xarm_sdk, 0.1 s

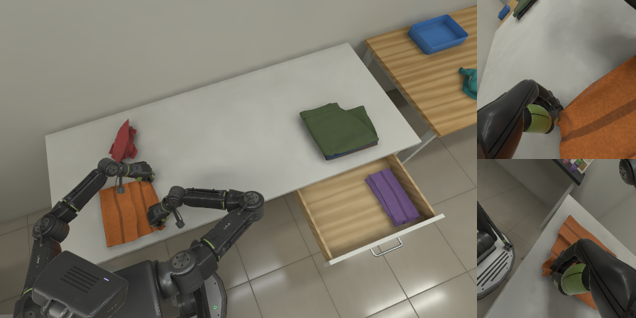R 309 -121 816, -1 5 -100, -4 100 5, 0, tips 17 46 121, 21 58 126, 4 53 124, -13 51 122, -28 52 110. L 524 -103 816, 0 6 -100, -4 100 6, 0, tips 16 -54 118, 21 -60 126, 4 -49 122, -12 -51 122, -28 -53 109. Base. Camera -84 -364 2066, 41 -13 -90, -33 -94 -2
right.set_servo_cartesian([309.4, -120.6, 816.1, 177.0, -0.3, -177.8])
right.set_gripper_position(0)
right.move_thumb(16.5, 46.1, 121.1)
right.move_index(20.6, 58.0, 125.8)
right.move_middle(3.8, 52.9, 123.7)
right.move_ring(-12.8, 51.1, 122.0)
right.move_little(-27.9, 52.4, 109.7)
left.set_servo_cartesian([524.2, -103.5, 816.3, 176.5, -0.1, -177.9])
left.set_gripper_position(0)
left.move_thumb(16.3, -54.2, 118.2)
left.move_index(21.0, -60.5, 126.3)
left.move_middle(4.0, -48.8, 121.7)
left.move_ring(-12.2, -51.2, 121.9)
left.move_little(-27.5, -53.2, 109.2)
base.move(0.0, 0.0, 0.0)

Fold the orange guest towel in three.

right.set_servo_cartesian([308.1, -121.3, 813.0, 177.2, -0.6, -177.8])
right.move_thumb(20.6, 76.8, 102.0)
right.move_index(19.3, 32.6, 114.2)
right.move_middle(4.9, 43.9, 119.7)
right.move_ring(-12.5, 50.3, 121.2)
right.move_little(-27.9, 51.3, 109.7)
left.set_servo_cartesian([525.1, -101.8, 812.3, 176.2, 0.0, -177.7])
left.move_thumb(20.6, -77.1, 103.1)
left.move_index(19.0, -32.5, 114.3)
left.move_middle(4.4, -45.4, 119.9)
left.move_ring(-12.2, -50.1, 121.9)
left.move_little(-27.5, -52.7, 109.2)
base.move(0.1, 0.0, 0.0)
